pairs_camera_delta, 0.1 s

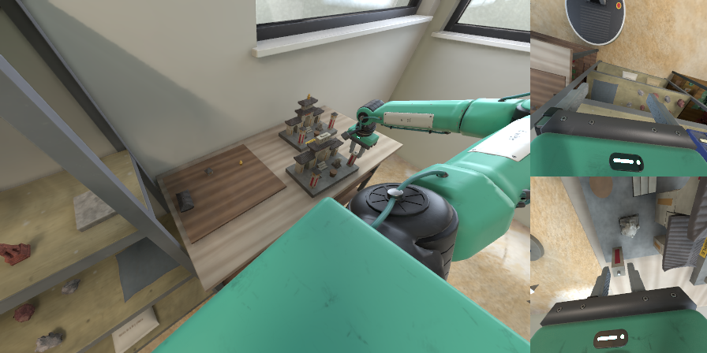R 410 -108 799, 15 58 80, -55 -62 56, 32. L -384 218 147, 0 67 74, -75 49 -44, 110. Base. Head -41 48. Camera 1477, 0 -67 -75

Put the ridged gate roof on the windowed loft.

R: position x=-13 y=-21 z=-34 rotation rx=-0.1 ry=+0.3 rz=+0.4 | L: position x=+0 y=+0 z=+0 rotation rx=+0.0 ry=+0.0 rz=+0.0
